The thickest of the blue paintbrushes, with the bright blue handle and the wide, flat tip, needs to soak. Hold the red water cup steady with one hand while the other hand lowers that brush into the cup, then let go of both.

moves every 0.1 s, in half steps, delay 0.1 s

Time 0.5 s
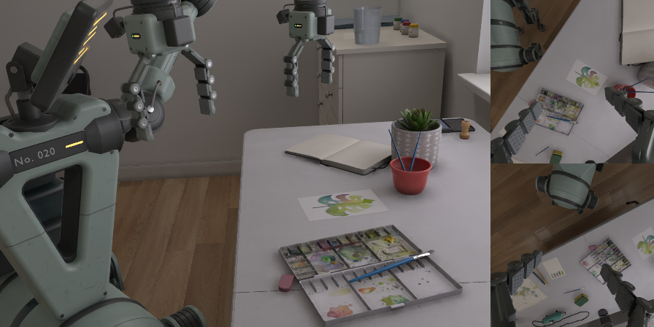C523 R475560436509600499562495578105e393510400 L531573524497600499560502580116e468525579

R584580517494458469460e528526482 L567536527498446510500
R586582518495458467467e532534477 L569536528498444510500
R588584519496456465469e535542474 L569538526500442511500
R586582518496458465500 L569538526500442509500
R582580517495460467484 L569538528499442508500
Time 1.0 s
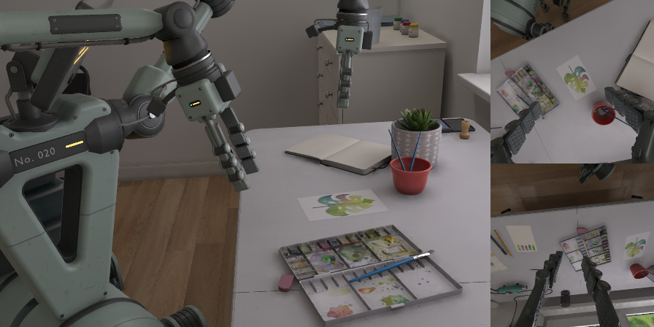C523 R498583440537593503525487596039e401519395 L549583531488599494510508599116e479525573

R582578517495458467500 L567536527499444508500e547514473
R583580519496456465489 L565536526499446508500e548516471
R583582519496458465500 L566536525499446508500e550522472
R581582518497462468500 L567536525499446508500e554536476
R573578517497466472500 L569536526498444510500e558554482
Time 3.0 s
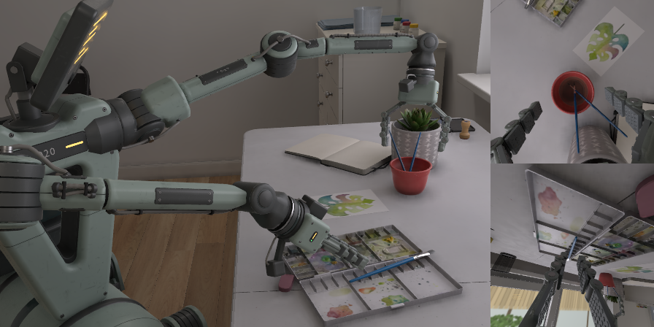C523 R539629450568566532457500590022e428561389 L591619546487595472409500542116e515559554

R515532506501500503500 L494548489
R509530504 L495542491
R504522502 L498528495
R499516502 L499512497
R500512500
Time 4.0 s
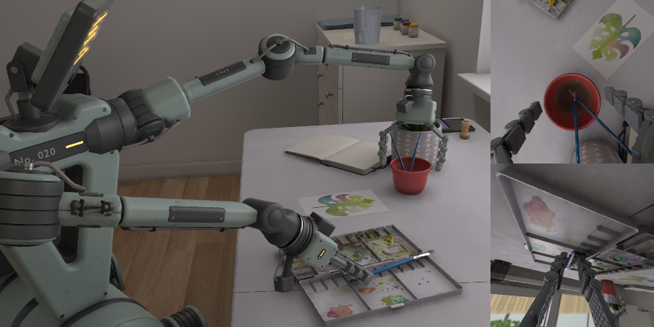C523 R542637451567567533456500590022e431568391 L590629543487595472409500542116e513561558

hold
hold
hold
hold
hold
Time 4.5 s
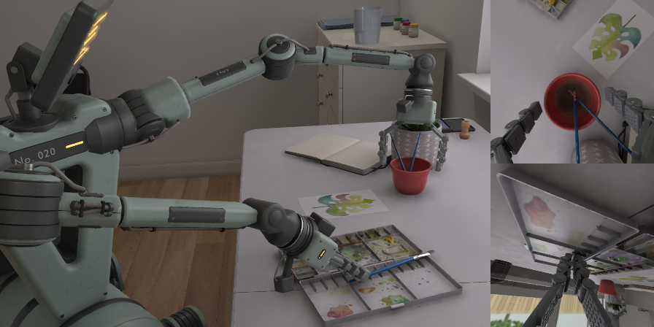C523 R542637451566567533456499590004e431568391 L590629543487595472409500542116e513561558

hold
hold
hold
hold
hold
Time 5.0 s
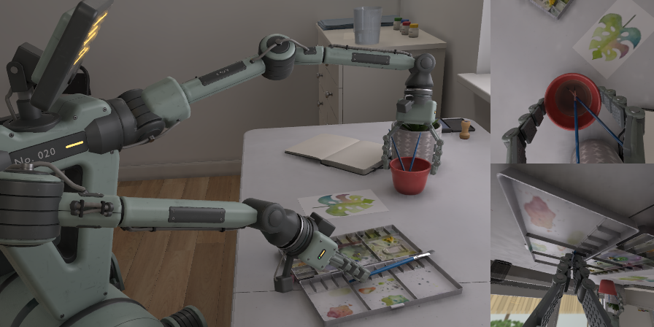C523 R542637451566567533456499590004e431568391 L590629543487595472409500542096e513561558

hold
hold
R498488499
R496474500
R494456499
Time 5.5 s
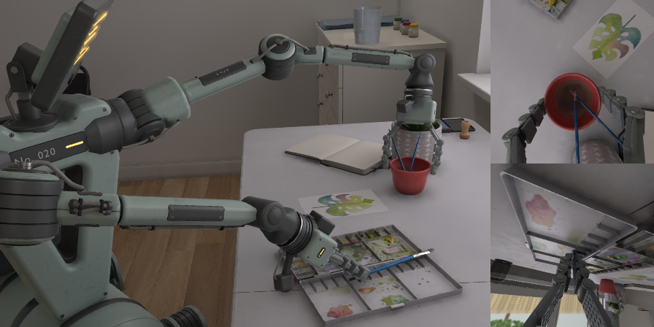C523 R542635451567567533457499590004e431567391 L590629543487595472409500542096e513561558

R493444501504502502500e489466495
R495444507516508509500
R498456514526512516500
R501468522537518521500
R502474529543522526500
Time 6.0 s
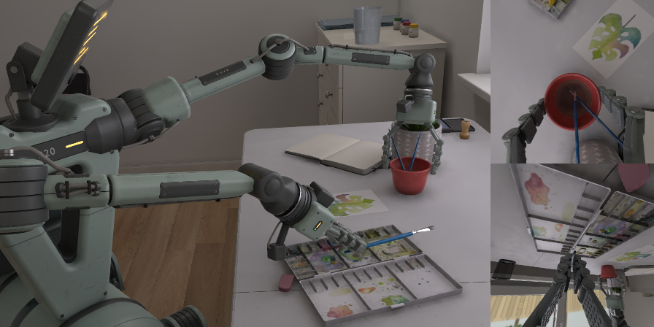C523 R540622453563568537464483592004e429563390 L590629543487595472409500542096e513561558

R503474532545522526500
R503472532544522524500
R504468530544522524500
R504466530546522525500
R504464530547522527500
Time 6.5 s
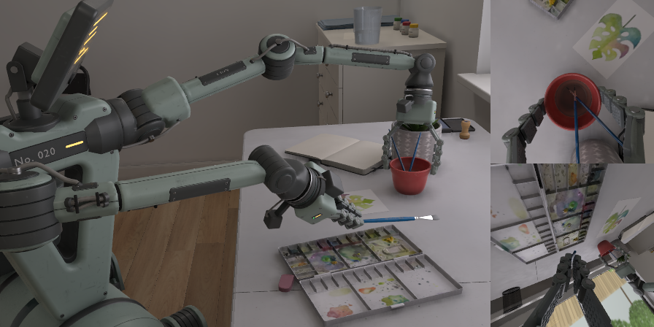C523 R541614461557563553492440580004e431568390 L590629543487595472409500542096e513561558

R503464532547524527500
R503462534547524527500e503504503 L499500497
R503462532548524525500e505500504 L498500495
R504464530546524525500 L495500487
R504464530545524526500 L493500477
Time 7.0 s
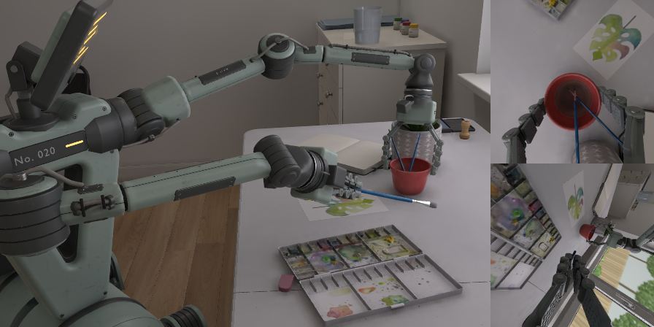C523 R542604470556550566526414544004e432571392 L589629543487595472409500542096e513560558

R504464530547522527500 L489500465
R504468530548522525500 L485500459
R504472530548524525500 L484500456
R504476530547524527500 L484500456
R505482528545522526500 L485500459
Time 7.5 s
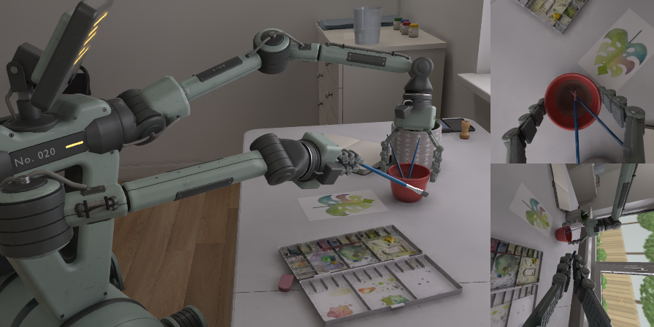C523 R544595479561534571552415495004e432572392 L586629532487595472409500542096e511558561

R505486528544522524500 L485500459
R504490530544522524500 L486500457
R504492530545522526500 L486500457
R505496528545522526500 L487500459e498486495
R503500528545524526500 L488500464e498486495
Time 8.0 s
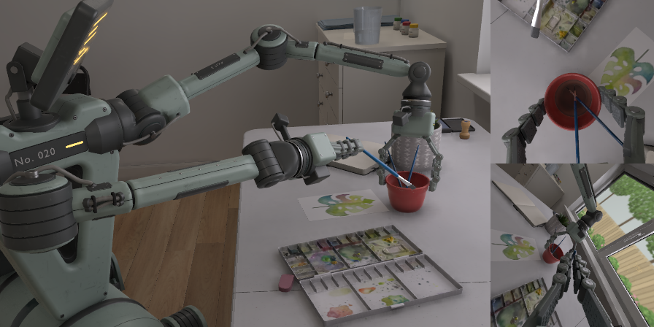C523 R545592487570519569564442450004e434571394 L582629521487595472409500542096e510556562

R503504528545522526500 L491500472
R503506528542520525500 L493500482
R504508521533516519500 L496500489
R502504514521512512500
hold
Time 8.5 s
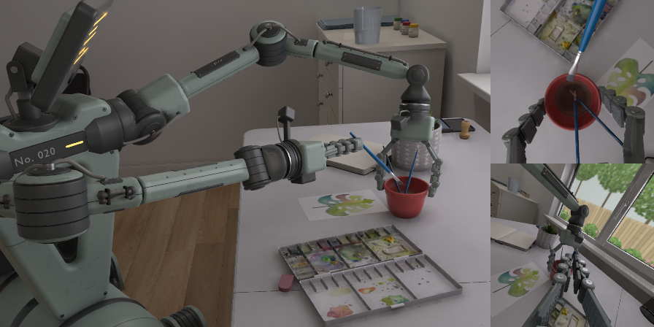C523 R546593493579510560561479423004e437571399 L580629515487595472409500542096e509553561

R499500502502500501500
R500500500500500500500
hold
hold
R505510502
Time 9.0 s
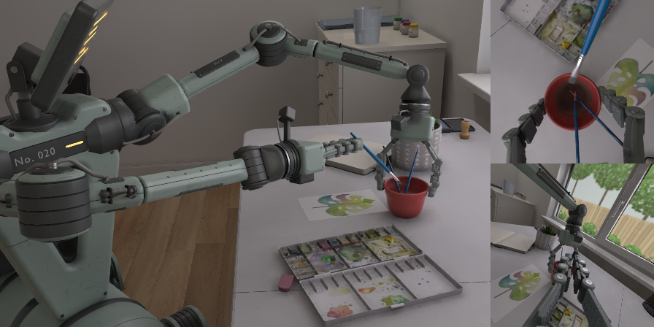C523 R546593494580510559560482422004e437571400 L580629515487595472409500542096e509553561

R510522507
R517534510
R524542510
R525546513503500499500
R523544512
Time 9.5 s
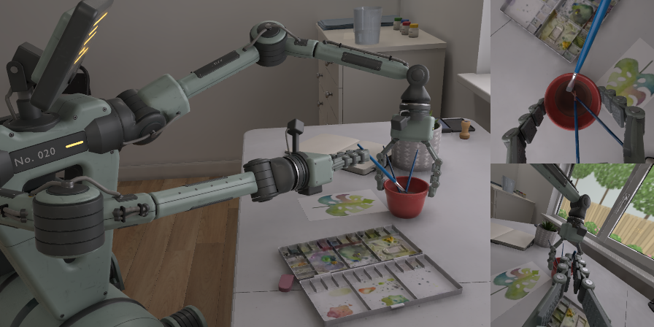C523 R551601496580510559560482422004e439579403 L580629515487595472409500542096e509553561

R520536509
R514528508
R512522507
R510520507
R509518504
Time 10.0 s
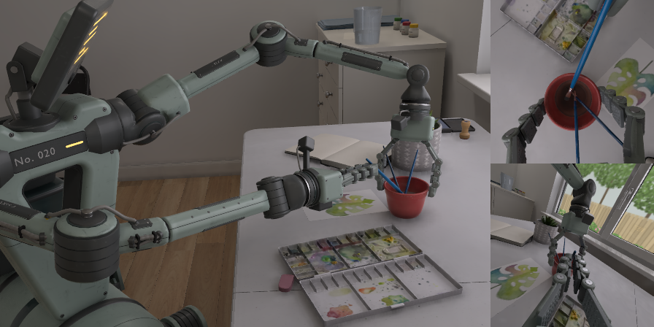C523 R555610499580509559560482422004e441592408 L580629515487595472409500542096e509553561

R508514501
R504508502
hold
hold
R500500500
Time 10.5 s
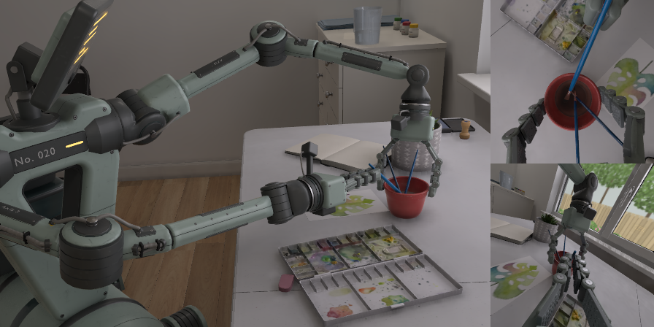C523 R557612499580509559560482422004e441596411 L580629515487595472409500542096e509553561

R500500500500500500524
hold
hold
hold
hold
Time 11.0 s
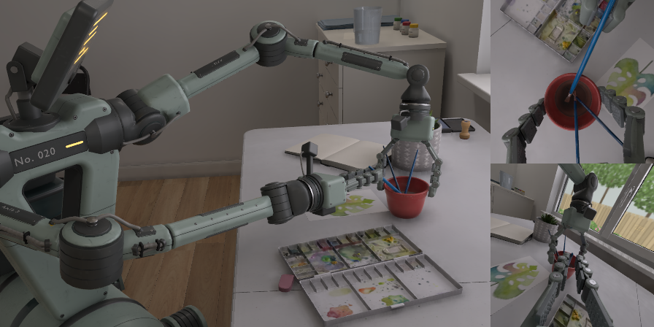C523 R557612499580509559560482422019e441596411 L580629515487595472409500542096e509553561

hold
R498500499
R489502491
R476502481
R457498468
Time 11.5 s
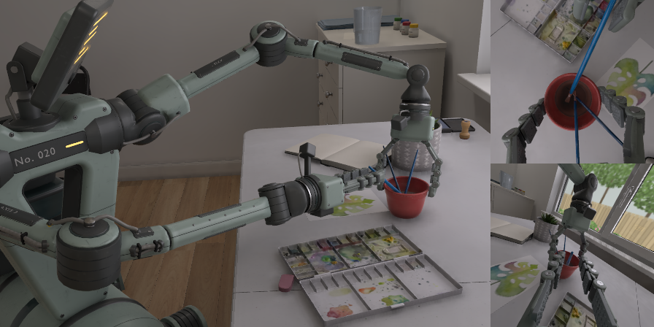C523 R555613498580509559560482422030e441596409 L580629515487595472409500542096e509553560

R444490458 L502500505
R437468450e465456426 L504500515
R433452449e461438426 L508500526
R442452459e463444440 L511500535
R458464471e470462458 L515500541
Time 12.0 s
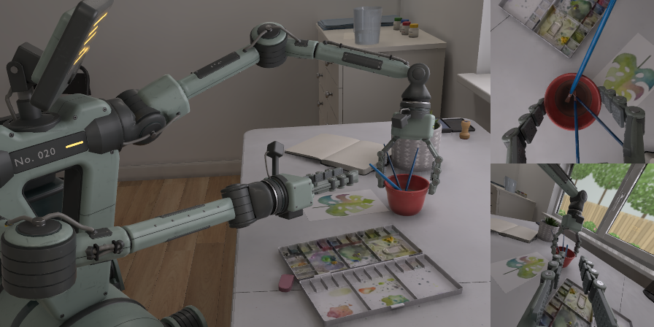C523 R539605486580509559559482422030e432586391 L581629519487595472409500542096e509554561

R480482485e486482478 L515500541
R493494495e495496496 L513500541
Re502500501 L515500541
Re500502500 L516500544
L516500544
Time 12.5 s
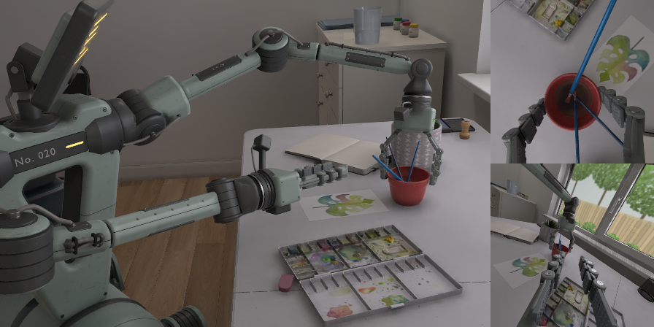C523 R535602483580509559560482422030e428580386 L585629531487595472409500542096e510557561

L515500541
L513500541
L512500538
L509500528
L507500518500500500520
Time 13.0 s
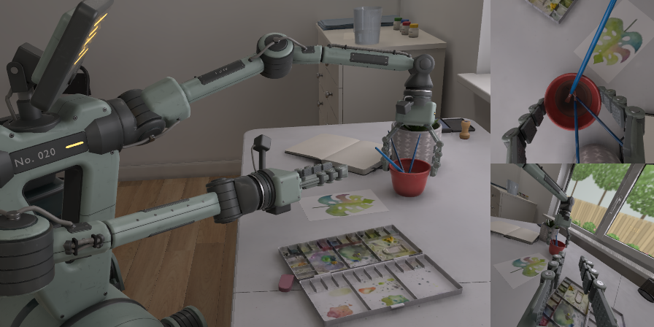C523 R535602483580509559560482422030e428580386 L589629542487595472409500542096e512560559

L505500509
hold
hold
hold
hold
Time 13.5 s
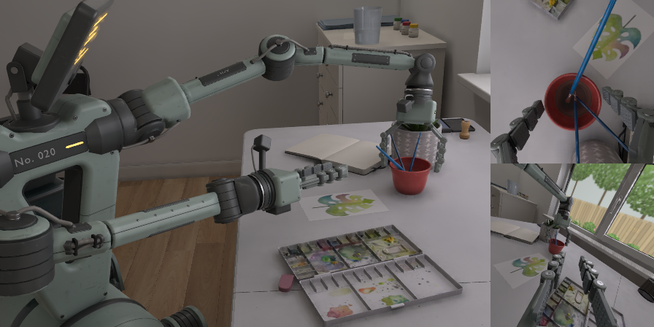C523 R535602483580509559560482422030e428581386 L590629543487595472409500542115e513561558

L500498500
L502482505
L503464508
L504448511
L501436512
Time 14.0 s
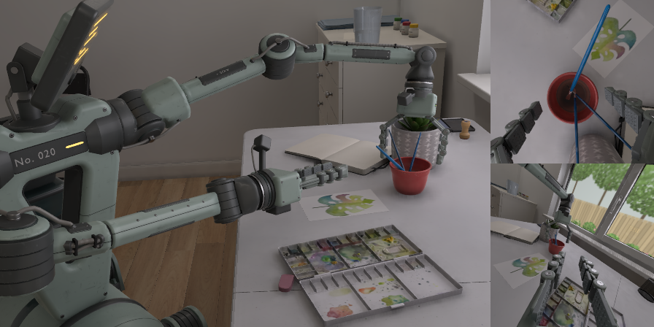C523 R535602483580509559560482422030e428581386 L590624545487595472409500542116e513560557

L486424507
L470416500
L457412494e458452541
L453416492
L458428492
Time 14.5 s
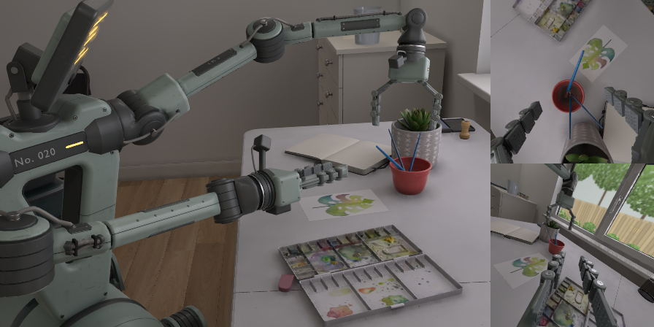C523 R535602483580509559560482422030e428581386 L584602545487595472409501542116e508551562

L466444494
L480468496
hold
hold
hold
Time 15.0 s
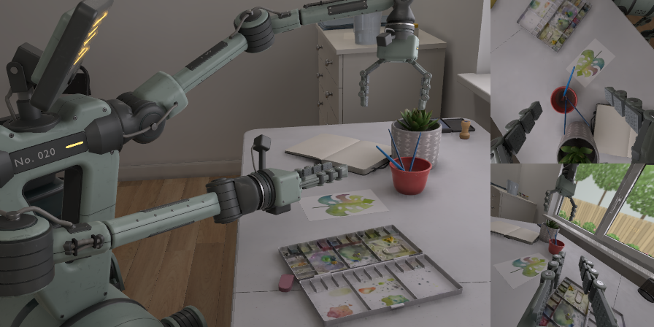C523 R535602483580509559560482422030e428581386 L578592544487595472409500542116e502546567

hold
hold
L500500500
hold
hold
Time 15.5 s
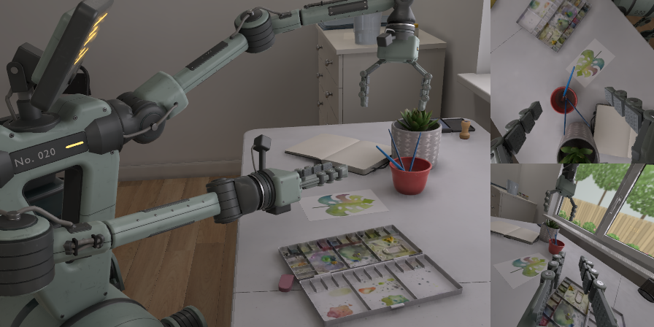C523 R535602483580509559560482422030e428581386 L578592544487595472409500542116e502546567

hold
hold
hold
hold
hold
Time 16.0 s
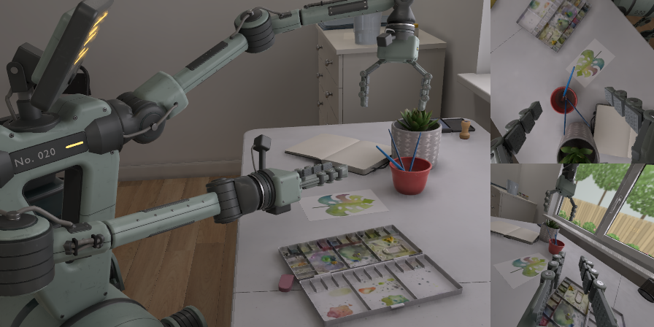C523 R535602483580509559560482422030e428581386 L578592544487595472409500542116e502546567

hold
hold
hold
hold
hold
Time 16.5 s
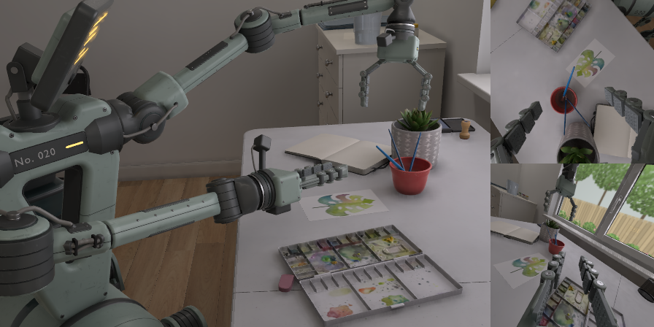C523 R535602483580509559560482422030e428581386 L578592544487595472409500542116e502546567

done
